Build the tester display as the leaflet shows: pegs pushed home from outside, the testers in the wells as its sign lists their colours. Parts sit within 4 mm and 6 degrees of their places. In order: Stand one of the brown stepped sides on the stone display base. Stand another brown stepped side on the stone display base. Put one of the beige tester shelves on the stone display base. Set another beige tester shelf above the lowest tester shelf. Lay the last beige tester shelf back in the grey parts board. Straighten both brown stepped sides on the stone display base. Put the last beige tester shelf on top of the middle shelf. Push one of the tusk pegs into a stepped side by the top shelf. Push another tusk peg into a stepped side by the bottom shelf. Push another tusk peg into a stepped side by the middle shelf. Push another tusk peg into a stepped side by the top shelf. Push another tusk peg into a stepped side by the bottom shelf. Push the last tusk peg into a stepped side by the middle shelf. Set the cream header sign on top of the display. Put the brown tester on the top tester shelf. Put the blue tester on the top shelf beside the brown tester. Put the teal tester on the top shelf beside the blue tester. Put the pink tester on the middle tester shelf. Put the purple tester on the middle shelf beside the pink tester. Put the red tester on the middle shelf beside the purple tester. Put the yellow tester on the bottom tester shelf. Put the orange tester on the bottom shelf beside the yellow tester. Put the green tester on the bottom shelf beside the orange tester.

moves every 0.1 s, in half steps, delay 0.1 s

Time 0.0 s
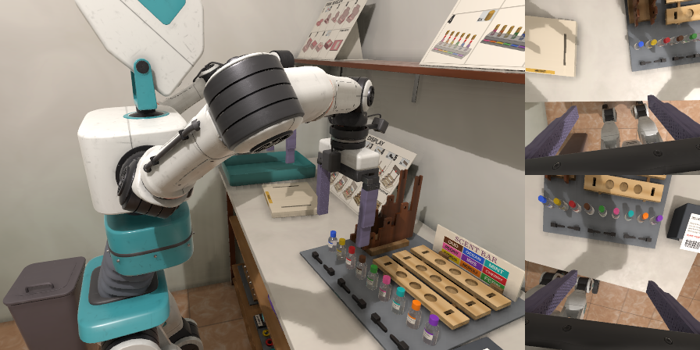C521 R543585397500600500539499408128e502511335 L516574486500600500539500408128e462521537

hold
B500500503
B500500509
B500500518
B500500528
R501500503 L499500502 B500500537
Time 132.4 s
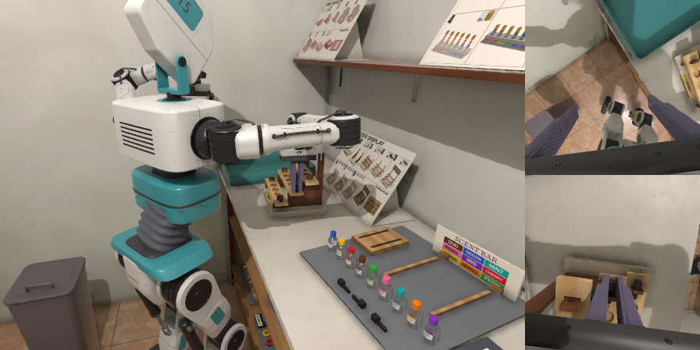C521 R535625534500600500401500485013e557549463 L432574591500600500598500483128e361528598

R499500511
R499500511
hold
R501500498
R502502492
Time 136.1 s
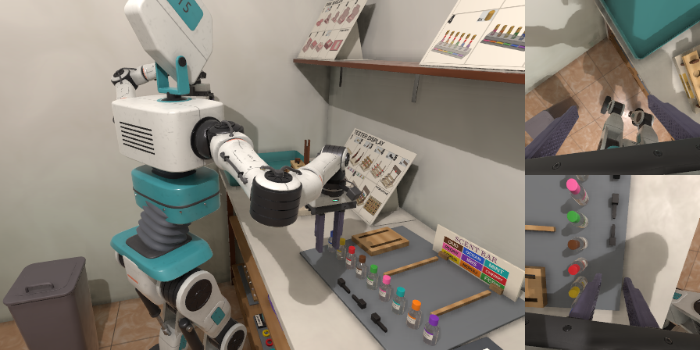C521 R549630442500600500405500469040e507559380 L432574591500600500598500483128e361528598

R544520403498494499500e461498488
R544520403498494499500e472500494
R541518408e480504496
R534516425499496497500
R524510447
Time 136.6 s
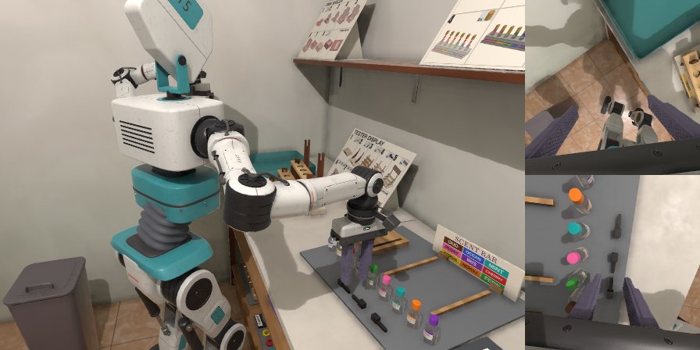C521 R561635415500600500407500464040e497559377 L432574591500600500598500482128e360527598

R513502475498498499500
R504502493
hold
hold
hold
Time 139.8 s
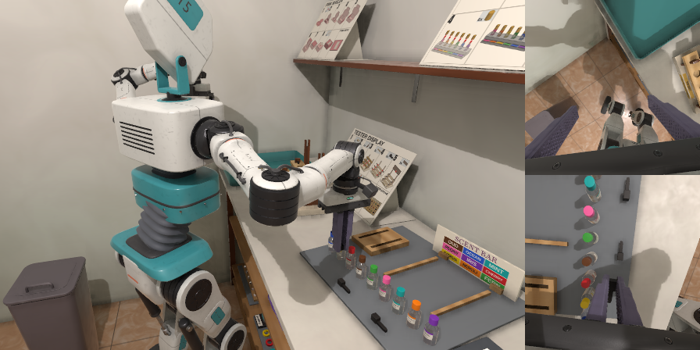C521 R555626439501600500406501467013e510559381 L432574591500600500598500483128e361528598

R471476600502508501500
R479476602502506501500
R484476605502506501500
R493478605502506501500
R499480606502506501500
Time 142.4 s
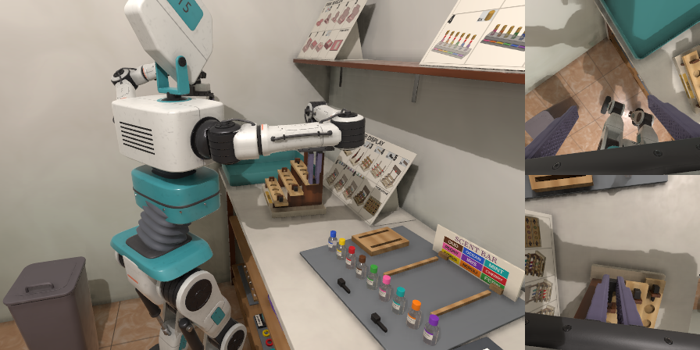C521 R550615531500600500401500486013e558548456 L432574591500600500598500483128e361528598

R499502511
R499502511
R498502512
R498502512
R498502512
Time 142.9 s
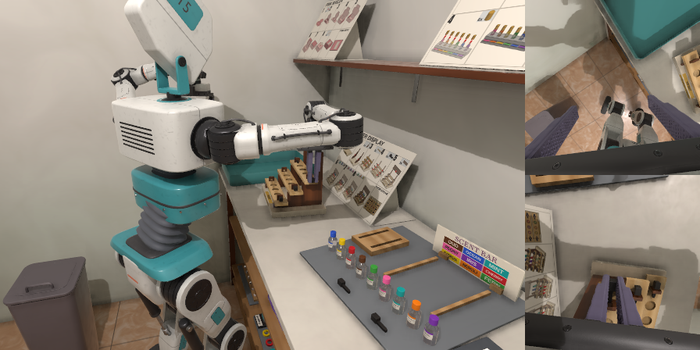C521 R550615533500600500401500486013e558548459 L432574591500600500598500483128e361528598

R499502511
R500502512
R500502513
R500502513500500500500
R500502512
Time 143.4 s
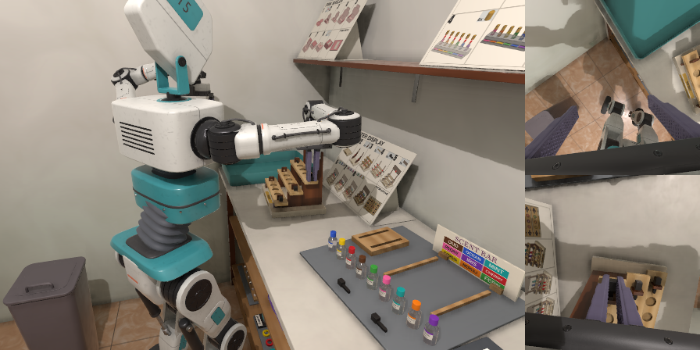C521 R549615537500600500401500486013e557548462 L432574591500600500598500483128e361528598

R500502512
R500502513
R499502511
R501502503
R501502494
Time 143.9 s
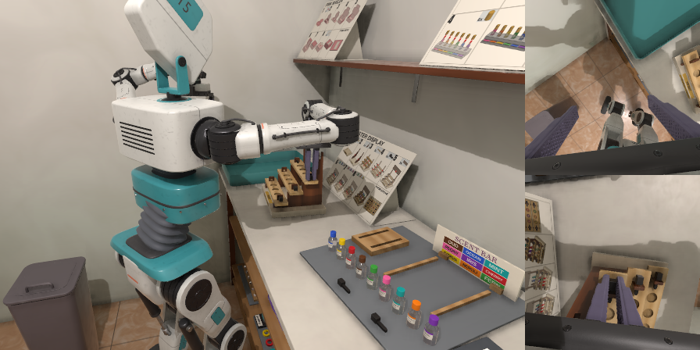C521 R549615540500600500401500486013e557548465 L432574591500600500598500483128e361528598

R502502488
R503502490
hold
hold
R500502500500500500515
R500502500500500500508
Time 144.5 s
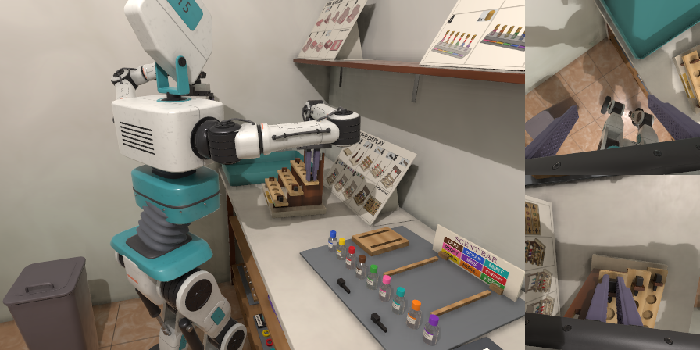C521 R549615538500600500401500486013e557548463 L432574591500600500598500483128e361528598

hold
hold
hold
hold
R501496498
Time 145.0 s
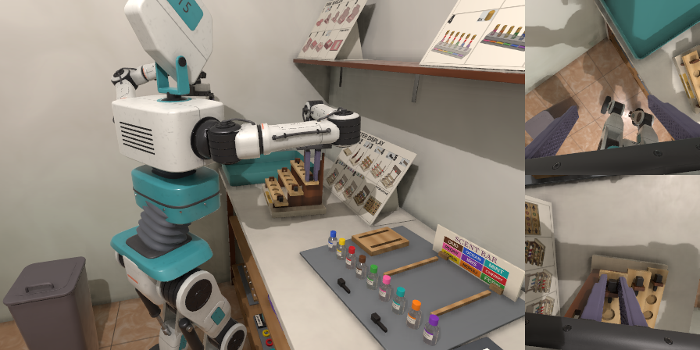C521 R549615538500600500401500486021e557548463 L432574591500600500598500483128e361528598

R501478494
R502462483
R501470453502498501500e503482449
R498488419502496501500e504496413
R496504402504494500500e499512397
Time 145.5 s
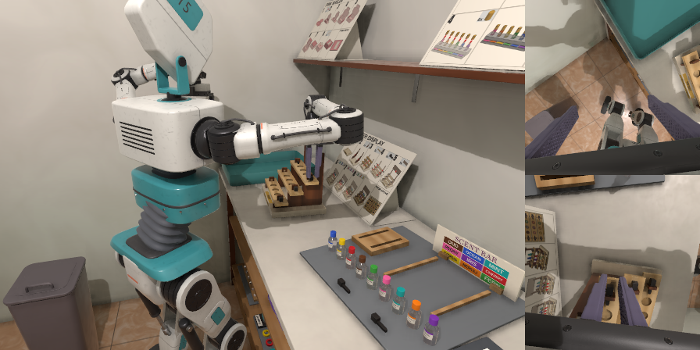C521 R549609530500600501401500484021e557545458 L432574592500600500598500483128e361528598

R495514397504494500500e490516388
R496518395504496502500e481518385
R496518395504496502519e470518388
R496518395502494501500
R496518395501494503500
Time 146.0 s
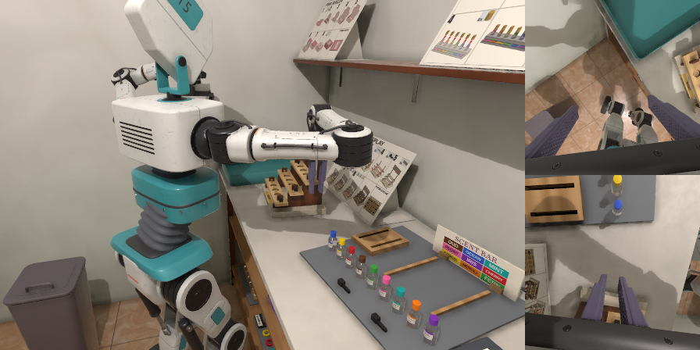C521 R548613502500600506402501480021e554549426 L432574591500600500598500483128e360528598

R496518395503494504500
R497518396504494502500
R500518395502496501500
R505518395502496501500
R511518397504494502500e401518423
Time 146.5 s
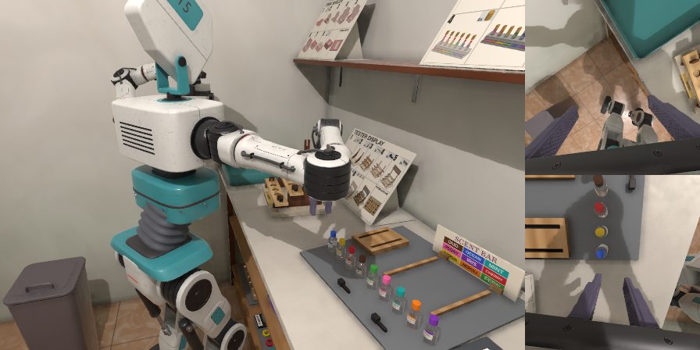C521 R547618473498600509403500475040e534555396 L432574591500600500598500483128e361528598

R515518397504494502500e405520441
R519518399502496501500e411518454
R525518400502496501500
R529518400502494501500
R531518401502494501500
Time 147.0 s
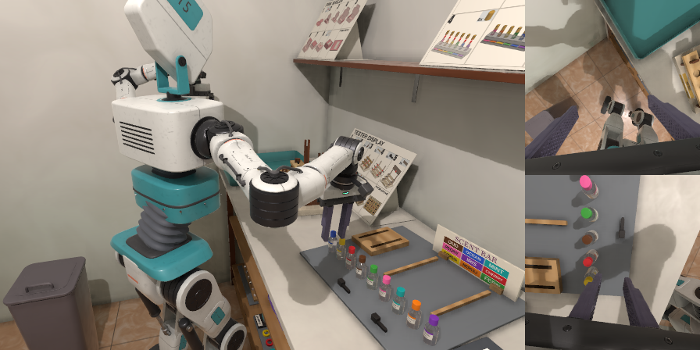C521 R553623445496599514405500470040e508559380 L432574591500600500598500483128e360528598

R531518401504494502500e457506488
R531518401504494502500e467514493
R533518402502496501500
R533518402503496499500
R531518401503494499500e498502499
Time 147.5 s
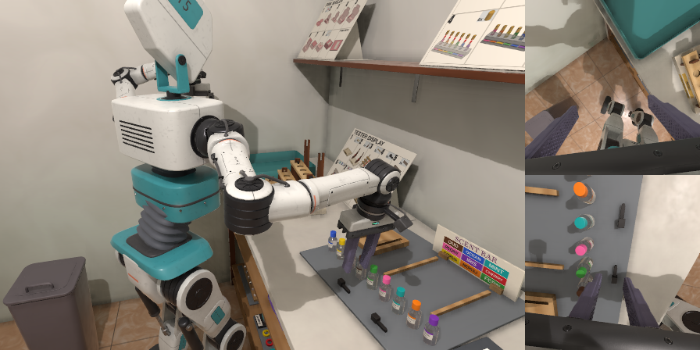C521 R561628418493598518406500465040e497561377 L432574591500600500598500483128e360527598

R531520405502494501500e506504501
R525532434500496500500e510508503
R515540465e510508503
R506526485
hold
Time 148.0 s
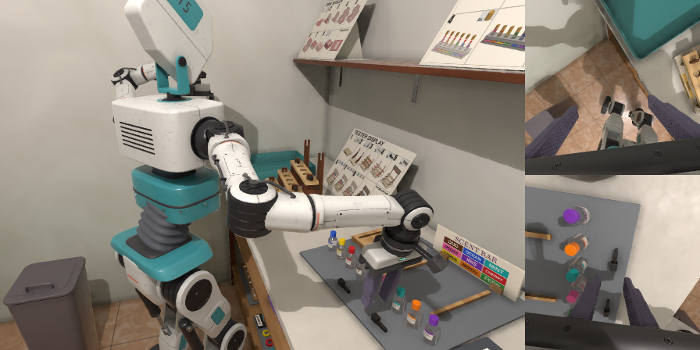C521 R567636400492598519408500462040e498562377 L432574591500600500598500483128e361528598

R500500500
R500500500500500500500
hold
hold
R501500503
hold
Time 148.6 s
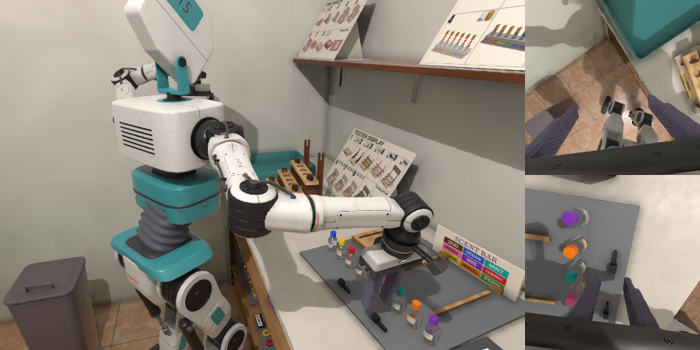C521 R567636399492598519408500462040e498563377 L432574591500600500598500483128e361528598

R500512500500500500488
R500530500500498500500
R502542501
R502542501
R500532500e501514503
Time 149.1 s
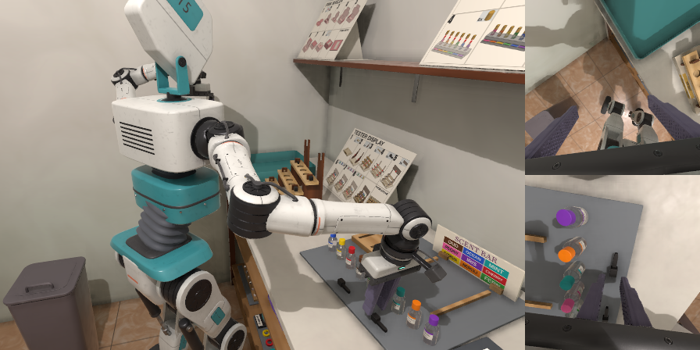C521 R567642400492598519408500461028e499563378 L432574591500600500598500483128e361528598

R500516500
R500504500500500500472
hold
hold
hold
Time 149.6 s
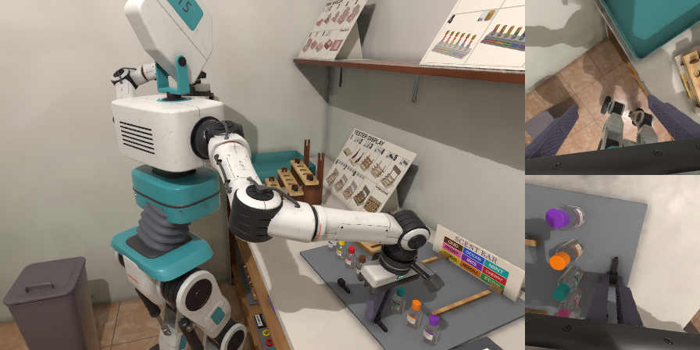C521 R567646400492598519408500461013e500565378 L432574591500600500598500483128e361528598

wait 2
R500490500
R500474500
R490458518
R479446550500502500500
R468452580e482494495
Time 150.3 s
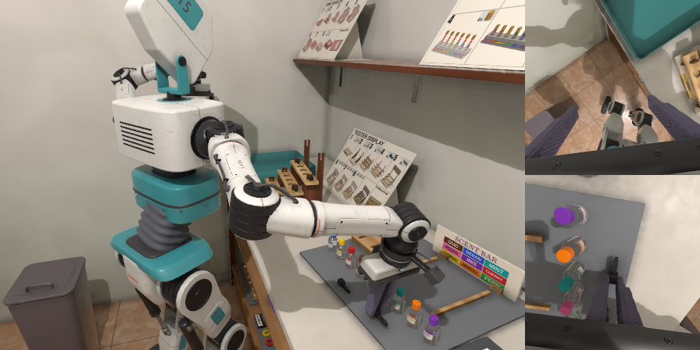C521 R567641401492598519408500461013e499563377 L432574591500600500598500483128e361528598

R458468602502504501500e488502498
R453480616502504501500e494504499
R451484619502504501500e508500502
R451484619502504501500e520498504
R451484619502504501500e535496507
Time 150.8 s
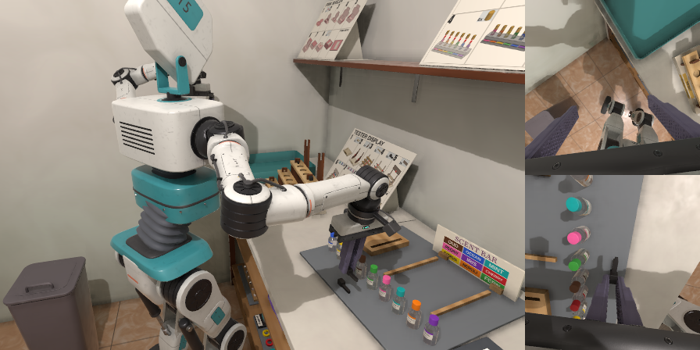C521 R555632429493598518407500464013e496562377 L432574591500600500598500483128e361528598

R451486619504504502500e548496512
R453484620504504502500e563498518
R453484620502506501500e581496531
R451484619e597490544
R453484620502504501500e609482559
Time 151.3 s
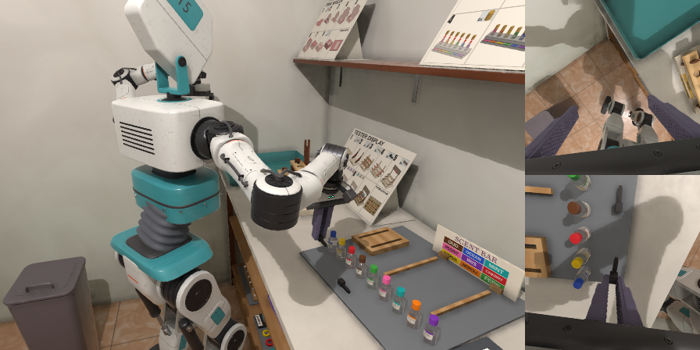C521 R543628458494598519405500468013e512561382 L432574591500600500598500483128e361528598

R453484620504504502500e613480577
R455484621504504502500
R459482621502504501500
R463482626502504501500
R470482627502506501500
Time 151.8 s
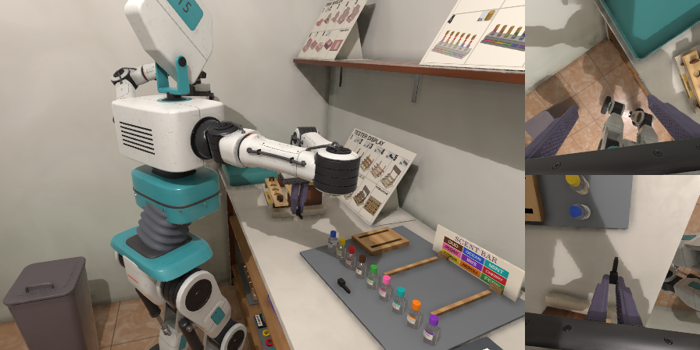C521 R529623493495598519404500472013e543554406 L432574591500600500598500483128e361528598

R472484626e558460648
R478482629502504501500e539464646
R481482631503506499500
R481482631
R482482629503504499500
